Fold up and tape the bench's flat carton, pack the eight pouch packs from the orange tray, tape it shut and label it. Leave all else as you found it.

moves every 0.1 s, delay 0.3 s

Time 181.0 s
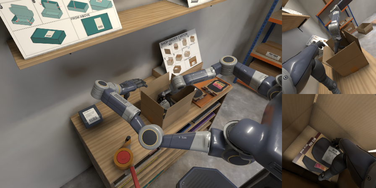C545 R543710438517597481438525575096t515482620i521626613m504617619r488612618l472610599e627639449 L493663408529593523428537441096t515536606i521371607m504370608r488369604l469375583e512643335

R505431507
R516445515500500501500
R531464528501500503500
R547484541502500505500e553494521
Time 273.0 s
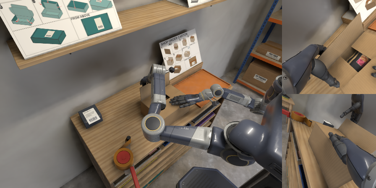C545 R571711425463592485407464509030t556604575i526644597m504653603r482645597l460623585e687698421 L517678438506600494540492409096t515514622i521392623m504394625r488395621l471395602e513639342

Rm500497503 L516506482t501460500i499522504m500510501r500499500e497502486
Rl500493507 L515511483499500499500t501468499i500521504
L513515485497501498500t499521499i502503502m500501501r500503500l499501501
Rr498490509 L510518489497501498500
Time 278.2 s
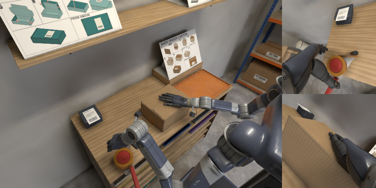C545 R550713430463591520420458543029t555604575i527644597m504653603r482646594l460624584e664703416 L480697341521598508597480489096t515518620i521388621m504387622r488387618l471390598e540689293

Rt503498501m501500498 L512511471499490494500e512508501
Rm501501497 L506504487499495497500
Rt502498501i500498502m500502496
Ri500497503m500501496r500501499
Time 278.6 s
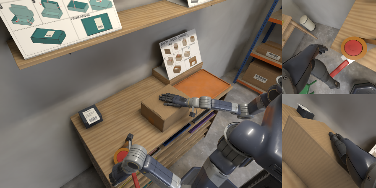C545 R550713430464591520420459544030t556604574i527644596m505654602r482646597l460624584e664703416 L486704320531594515593467514096t515518620i521388621m504388622r488387618l471390598e550696292

Rt501499501i500498502m500503494
Ri500499501m500503493r500500499
Ri500499501m500500501r500499501
Rm500499502 L506510502
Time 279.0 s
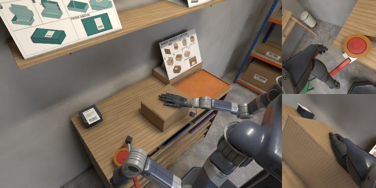C545 R550713430464591520420459544031t556604574i527644596m505655599r482647596l460624584e664703416 L486704319532594514593466516096t515518620i521388621m504388622r488387618l471390598e550696292

Ri500497502m500498504 L513527504500498500500
Rt501499502i500497503m500497504r501498502 L517538505
R502504500r500499500 L516539506500499500500
Rr501498501 L515539506
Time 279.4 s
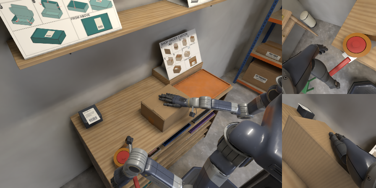C545 R550714430464591520420459544031t556604574i527645595m505656598r482646596l460624584e664703416 L488710320532594515593466517096t515518620i521388621m504387622r488387618l471390598e555699294

Ri500497503r500499499 L514539506
Rt502499501m500499502r500498501 L513535506
Ri500498502m500498502r500499500 L511529505
Rt502499501i500499502m499498503r500500497 L509523504
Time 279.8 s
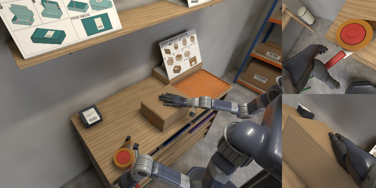C545 R550713430464591520420459543030t556604575i527644596m505655600r482645598l460624584e664703417 L494725322532594515592466517096t515518620i521388621m504387622r488387618l471390598e566705300

Rt500499501r500501496 L507518503
Rt502499501r500502495 L505511501
Ri500497504r500501498
Rt501499501m500497503r500501501 L501500500
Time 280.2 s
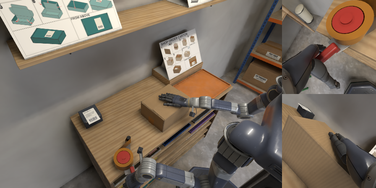C545 R550713430464591520420459543030t556604574i527644596m504655601r482645596l460624584e664703417 L498737325532594515592466517096t515518620i521388621m504387622r488387618l471390598e577709307

hold
Ri500498503r500498504 Li500502501m500501501r499501501l499500500
Ri500497503 Li500516505m500516503r500515504l501509506
Ri500496504m499497503r500498502 Li501517505m500518502r499517504l499514508
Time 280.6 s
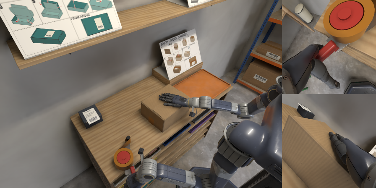C545 R550713430464591520420459543030t556604574i527644596m504654601r482648594l460624584e664703417 L499739325532594515592466518096t515518620i521388621m504387622r488387618l471390598e579709309

Rm499497504r500500499 Li502518504m499516502r498518503l495515508
Ri500497503r500499500 Li503518502m499517499r496518501l496516506
Rm500497504r500499501 Li502518501m500517499r498518500l497516505
Rm500496504 Li501518499m501517497r500517499l499516503
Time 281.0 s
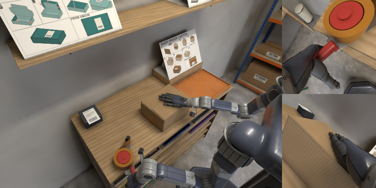C545 R550713430464591520420459543030t556604574i527644597m504654601r482646597l460624584e664703417 L499739325532594515592466518096t515518620i522404626m504403625r487402622l471403606e579709309

Rt500499501r500501500 Li499517498m502516496r502517497l502516502
Rr500499502 Li499517497m501516495r502516496l504515501
Rr500499501 Li498517495m501515494r502516495l505514499
Rt500499502r500501499 Li498516494m500514493r502515494l506514498
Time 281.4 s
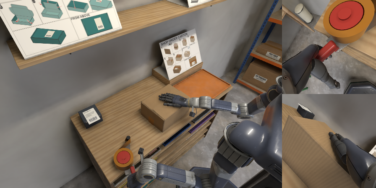C545 R550713430464591520420459543029t556604574i527643597m504654601r482645597l460624584e664703417 L499739325532594515592466518078t515519620i524427627m504425623r485425622l467424612e579709309

Ri499497503r500500499 Li498515493m500513492r502514493l506514497
Rr500499501 Li498515492m500513491r502513492l505513496
Lm500511493r502511494l504510496
Ri500497504 Li499508494m500511490r502512490l500501499
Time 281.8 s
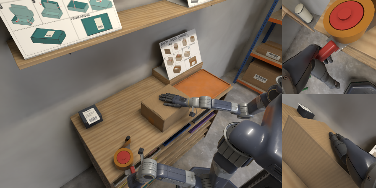C545 R550713430464591520420459543030t556604574i527643597m504654601r482646596l460624584e664703417 L499739325532594515592466518057t515519620i522449620m505445614r488446615l474443611e579709309

Rm500496504 Li499506494m500510489r501511490l503508495
Lm501509489r501510489l505511493
Rr500499501 Lm501508488r502509488l505511493
Ri500497503 Li500501499m500507488r501508488l504507494
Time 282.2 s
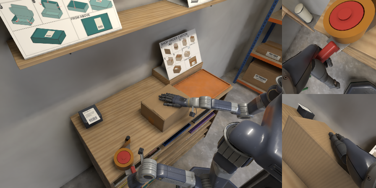C545 R550713430464591520420459543030t555604575i526643597m504654601r482645597l460624584e664703417 L499739325532594515592466518042t515519620i520463612m505460603r490462604l477453608e579709309

Rm500496505 Lm500505489r501507488l503504495
Rt500499501 Li500502498m500502491r501504490l503503496
Lm500500494r500502492l502502496
Li499502498m500499494r500500494l503502496
